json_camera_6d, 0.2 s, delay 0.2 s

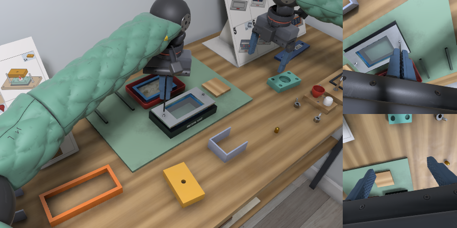R 281 -164 943, -6 71 70, 64 57 -52, 100. L -16 -52 816, -6 75 66, -100 -6 -3, 4. Base. Camera 667, 6 -71 -70
{"right": {"position": [0.281, -0.164, 0.943], "rotation": [0.769, -0.416, 0.486, 0.636, 0.572, -0.518], "gripper": 0.100}, "left": {"position": [-0.016, -0.052, 0.816], "rotation": [-0.015, 0.663, -0.748, -0.998, -0.057, -0.030], "gripper": 0.004}, "base": [0.000, 0.000, 0.000]}

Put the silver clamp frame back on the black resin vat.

{"right": {"position": [0.281, -0.164, 0.943], "rotation": [0.769, -0.416, 0.485, 0.636, 0.572, -0.518], "gripper": 0.100}, "left": {"position": [-0.017, -0.054, 0.814], "rotation": [0.772, 0.445, -0.454, -0.635, 0.515, -0.576], "gripper": 0.000}, "base": [0.000, 0.000, 0.000]}
